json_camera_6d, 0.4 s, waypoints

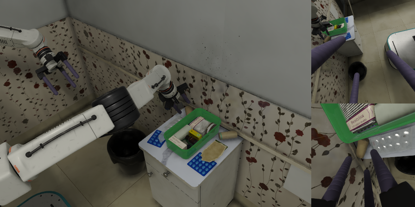R 122 7 1257, 46 47 76, -25 89 -39, 56. L -378 -82 1157, 62 79 0, -69 55 -47, 116. Camera 1430, -10 -76 -64
{"right": {"position": [0.122, 0.007, 1.257], "rotation": [0.851, 0.010, -0.525, -0.252, 0.885, -0.391], "gripper": 0.056}, "left": {"position": [-0.378, -0.082, 1.157], "rotation": [0.372, -0.288, -0.882, -0.694, 0.545, -0.470], "gripper": 0.116}}

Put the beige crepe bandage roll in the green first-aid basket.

{"right": {"position": [0.155, 0.041, 1.309], "rotation": [0.859, 0.042, -0.511, -0.272, 0.882, -0.385], "gripper": 0.056}, "left": {"position": [-0.378, -0.082, 1.157], "rotation": [0.372, -0.287, -0.883, -0.694, 0.546, -0.470], "gripper": 0.116}}
